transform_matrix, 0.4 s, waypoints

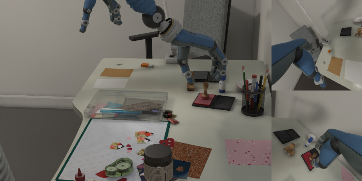R 870 -407 861, 14 -9 -99, 90 -41 17, 67, tips 26 29 198, 37 121 200, 7 121 200, -22 122 194. L 759 149 971, 0 0 -100, -100 0 0, 154, tips 26 17 196, 37 -167 199, 7 -168 200, -22 -169 194. Camera -227 -1596 1520, 51 76 -41, 82 -57 -5
right matrix: 0.418 0.897 0.142 0.870 0.908 -0.409 -0.091 -0.407 -0.023 0.167 -0.986 0.861; gripper: 0.067; thumb: 0.026 0.029 0.198; index: 0.037 0.121 0.200; middle: 0.007 0.121 0.200; ring: -0.022 0.122 0.194
left matrix: -0.002 -1.000 -0.005 0.759 -1.000 0.002 0.002 0.149 -0.002 0.005 -1.000 0.971; gripper: 0.154; thumb: 0.026 0.017 0.196; index: 0.037 -0.167 0.199; middle: 0.007 -0.168 0.200; ring: -0.022 -0.169 0.194

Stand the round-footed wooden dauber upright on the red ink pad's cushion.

right matrix: 0.419 0.899 0.130 0.835 0.908 -0.410 -0.089 -0.402 -0.027 0.155 -0.987 0.915; gripper: 0.068; thumb: 0.027 0.028 0.198; index: 0.037 0.122 0.200; middle: 0.007 0.122 0.200
left matrix: -0.001 -1.000 -0.001 0.760 -1.000 0.001 0.001 0.149 -0.001 0.001 -1.000 0.972
